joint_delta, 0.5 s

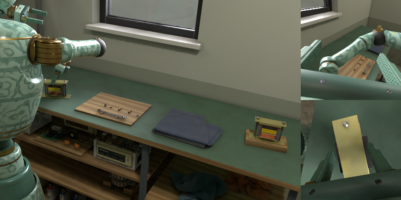R joints 88 19 -102 79 -93 67 -71, 496 -2 101, -12 41 -90, 96 26 0, 64. L joints 113 50 -87 136 61 -27 -127, 400 -11 471, 38 -91 -18, -92 -35 -15, 110. Torso joints 341. Base. Camera -1065 -927 815, 89 20 -42, 25 -97 7

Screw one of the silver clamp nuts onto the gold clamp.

R585616447618480541485500 L497501500501498501500500 T501 B500500500
